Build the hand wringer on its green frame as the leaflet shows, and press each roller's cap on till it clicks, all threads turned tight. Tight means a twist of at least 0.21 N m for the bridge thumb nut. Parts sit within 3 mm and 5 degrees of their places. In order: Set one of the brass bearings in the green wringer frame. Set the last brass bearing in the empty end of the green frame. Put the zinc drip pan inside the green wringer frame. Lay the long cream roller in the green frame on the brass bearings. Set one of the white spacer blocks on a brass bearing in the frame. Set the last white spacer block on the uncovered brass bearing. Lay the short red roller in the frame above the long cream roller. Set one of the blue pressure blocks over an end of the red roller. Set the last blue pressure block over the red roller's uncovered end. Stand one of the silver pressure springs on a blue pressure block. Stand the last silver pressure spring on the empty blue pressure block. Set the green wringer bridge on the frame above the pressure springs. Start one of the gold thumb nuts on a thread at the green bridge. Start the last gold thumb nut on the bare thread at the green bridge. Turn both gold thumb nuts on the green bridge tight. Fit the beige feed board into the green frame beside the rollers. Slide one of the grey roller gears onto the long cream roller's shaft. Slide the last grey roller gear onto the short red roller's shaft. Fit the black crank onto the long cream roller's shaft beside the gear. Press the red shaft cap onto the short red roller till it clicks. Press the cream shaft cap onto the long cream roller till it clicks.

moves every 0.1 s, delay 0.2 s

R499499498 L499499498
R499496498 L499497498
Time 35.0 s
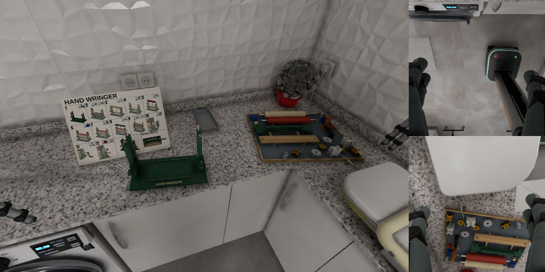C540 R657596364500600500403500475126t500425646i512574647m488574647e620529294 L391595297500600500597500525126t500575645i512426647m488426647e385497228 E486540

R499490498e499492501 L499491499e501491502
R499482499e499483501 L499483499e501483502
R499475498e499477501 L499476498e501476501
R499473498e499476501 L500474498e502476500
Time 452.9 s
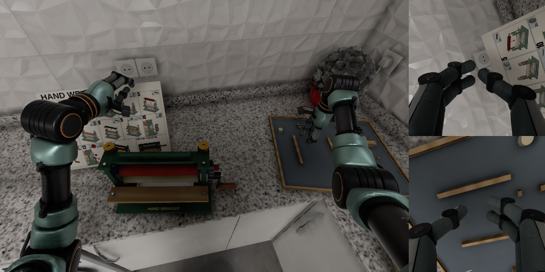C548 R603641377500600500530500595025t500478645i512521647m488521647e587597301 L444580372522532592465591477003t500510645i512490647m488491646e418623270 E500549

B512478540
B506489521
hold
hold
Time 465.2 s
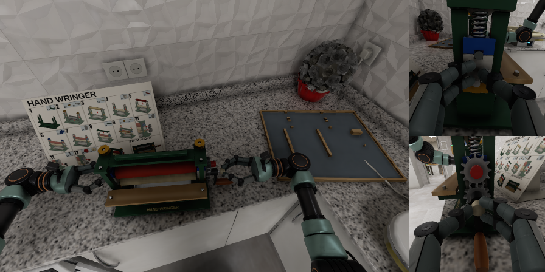C548 R518638336400503494494501600007t500487645i512511646m488511646e573629260 L423632328600500509509500400003t500510645i512490647m488491646e387611249 E500549

R496499499
R498499499
Rt500518492m500483492
Rt500520490i500484493m500481491
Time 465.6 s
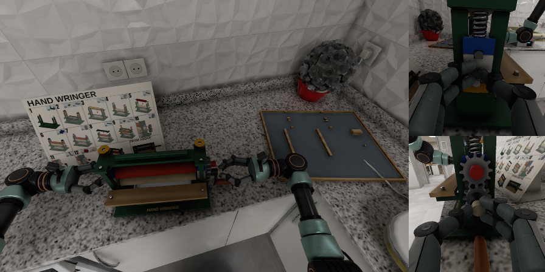C548 R516638336400503494494501600007t500487645i512511646m488511646e572629260 L423632328600500509509500400003t500510645i512490647m488491646e387611249 E500549

Rt500522489i500483492m500480490
R498499498t500523488i500482492 L501499499
R495499498t500524487i500481491m500479489 L504499499
R492499498 L506499499
R490499498 L508499499
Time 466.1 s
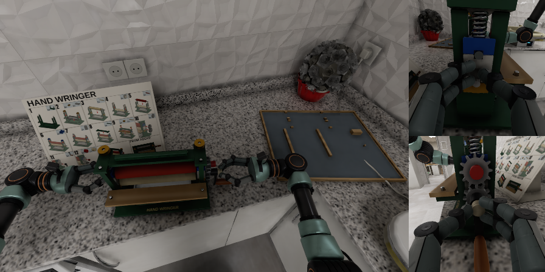C548 R516638336400503494494501600007t500487645i512511646m488511646e571629260 L423632328600500509509500400003t500510645i512490647m488491646e387611249 E500549

R489499498 L509499500
Rt500524487m500481492 L510499500t500501501
Lt500502501i500501500
hold
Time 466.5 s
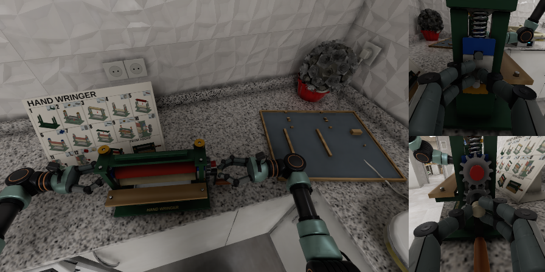C548 R515638336400504494494500600006t500487644i512510645m488511645e571629260 L423632328600500509509500400002t500510645i512490646m488491646e387611249 E500549

Lm500500501
L508499500i500501501
R494499498 L506499499t500502502
R497499499 L503499499
R500499499500499500500 L499499499t500502502m500499501
R503499499 L497499498
R505499499 L494499498
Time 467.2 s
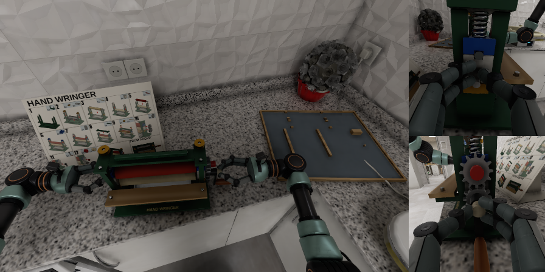C548 R515638336400503494494501600006t500487644i512510646m488512646e571629260 L422632328600500509509500400003t500511646i512491647m488490647e387611250 E500549

R506499499t500520490i500484493m500483492 L494499498t500500499i500499500
R506499499t500519491i500485494m500483493 Lt500499499
Rt500522489i500483492m500481491
Rt500524487i500481491m500480490
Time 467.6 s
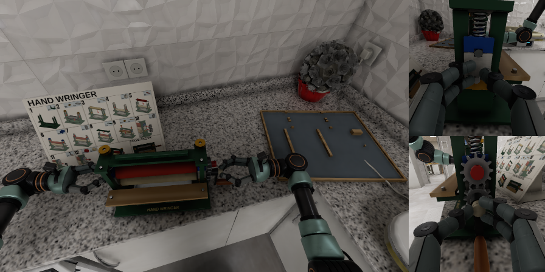C548 R517638336400504494494501600007t500487644i512511646m488512646e573629260 L421632328600500509509500400004t500511646i512491647m488490647e387610250 E500549

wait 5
R501499499
hold
R502499499
hold
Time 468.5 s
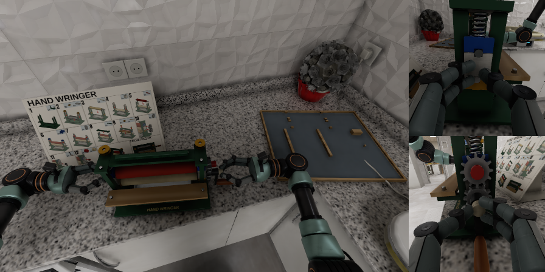C548 R517638336400503494494501600007t500487645i512510646m488512646e572629260 L421632328600500509509500400004t500511646i512490647m488490647e386610250 E500549

hold
R501499499
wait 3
Rt500515493i500488495m500488495
Rt500503499i500498499m500498499
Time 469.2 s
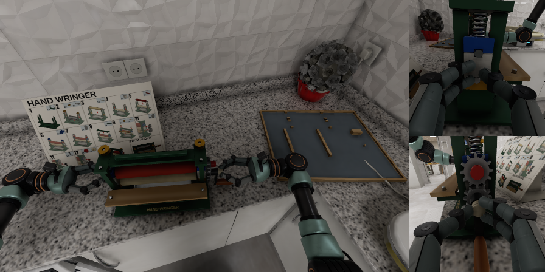C548 R516638336400504494494501600007t500487645i512510646m488511646e572629260 L421632328600500509509500400004t500511646i512490647m488490647e386610250 E500549

Rt500499500i500501500m500501500
Rt500498500i500502500m500502500
Rt500497500i500503500m500503500
Rt500495500i500507500m500506500
Rt500494500i500508500m500507500
Rt500496500i500506500
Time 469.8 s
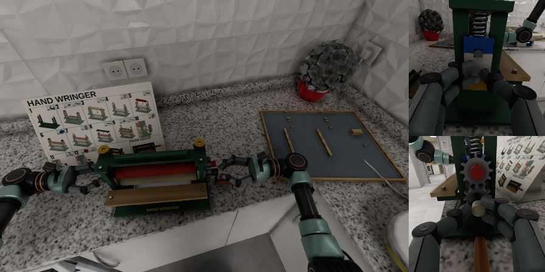C548 R517638336400504493493501600015t500483645i512515646m488516646e572629260 L421632328600500509509500400004t500511646i512490647m488490647e386610250 E500549

Ri500503500m500502500
hold
hold
hold
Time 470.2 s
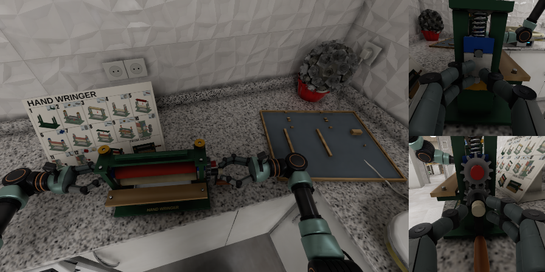C548 R516638336400504493493501600024t500479645i512520646m488520646e572629260 L421632328600500509509500400004t500511646i512490647m488490647e386610250 E500549

R508497499t500492500i500507500m500507500 L495496498t500506500i500494500m500494500
R517493500t500487500i500513500m500513500 L486493497t500514500i500486500m500486500
R527485500 L476486495t500522500i500478500m500479500
R534476499 L469479494m500481500
R535466496i500503500 L468467491
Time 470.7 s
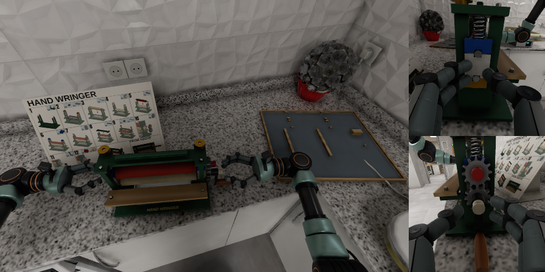C548 R522635336400504493494501600044t500469645i512530647m488530647e577628260 L415630327600500509509500400026t500523646i512479647m488479647e384607250 E500549

R533458494 L470458488m500494499
R531456492 L473454486500501500500
R529459492 L475456487
R521471494 L483468491
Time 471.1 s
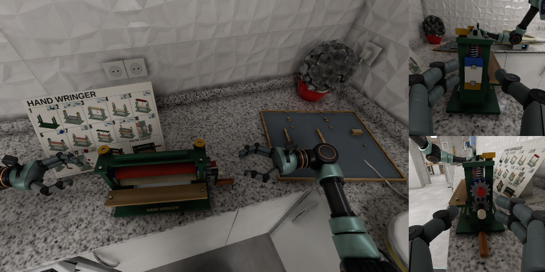C548 R538617334400504494494500600050t500466645i512533646m488533646e592623259 L401612323600501509509500400049t500534646i512468647m488467647e373594247 E500549

R514480497 L489479494
R507491499 L496490497
L499496498
hold
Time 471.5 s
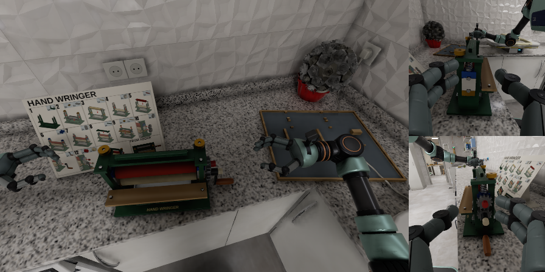C548 R542610333400504494494501600050t500466645i512533646m488533646e600619258 L396605321600500508508500400049t500534646i512468647m488467646e368585245 E500549

R500499498
hold
hold
hold
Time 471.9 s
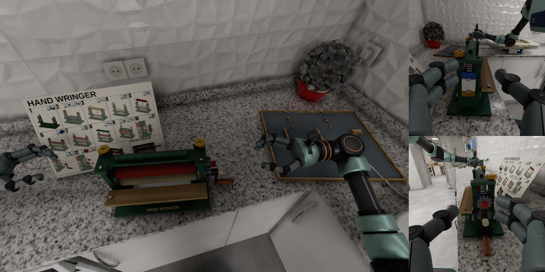C548 R542610333400504493493501600050t500466645i512533646m488533646e600619258 L396605321600500508508500400049t500534646i512468647m488467646e368585244 E500549

hold
hold
R501499499
hold
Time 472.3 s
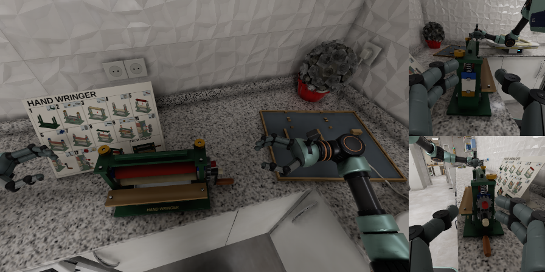C548 R542610333400504493493501600050t500466645i512533646m488533646e600619258 L396605321600500508508500400049t500534646i512468647m488467646e368585244 E500549

hold
hold
hold
hold
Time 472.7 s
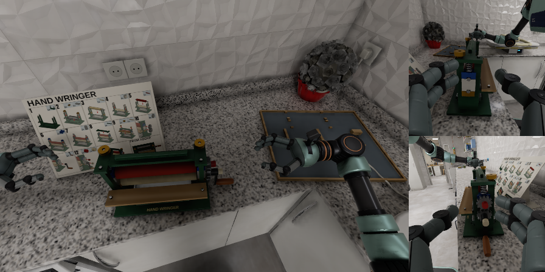C548 R542610333400503493493501600050t500466645i512533646m488533646e600619258 L396605321600500508508500400049t500534646i512468647m488467646e368585244 E500549

done
